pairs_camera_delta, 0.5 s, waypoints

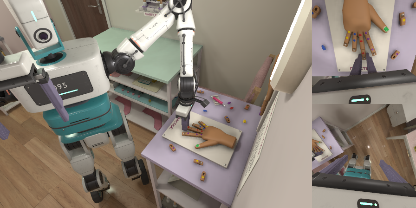R -293 48 447, 9 72 69, -94 28 -18, 128. L 144 109 902, 10 72 69, -44 65 -62, 16. Base. Camera 739, -9 -72 -69

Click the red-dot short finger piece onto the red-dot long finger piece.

R: position x=+0 y=+0 z=+0 | L: position x=-1 y=-6 z=-6 rotation rx=+0.0 ry=+0.3 rz=+0.3 grip=+15 | base forward=+0 left=+0 turn_left=+0.0
